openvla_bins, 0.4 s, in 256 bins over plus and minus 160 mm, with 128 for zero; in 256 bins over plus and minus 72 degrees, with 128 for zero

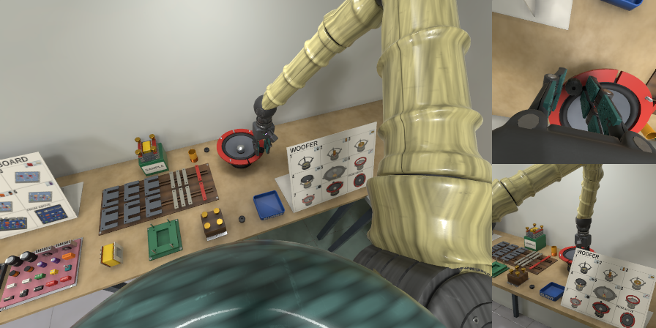R 71 -71 957, 0 61 79, -96 21 -17, 37. Base. Head -19 52. Camera 845, 0 -62 -79

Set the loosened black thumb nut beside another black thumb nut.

128 128 129 128 180 195 84 128 128 128 128 128
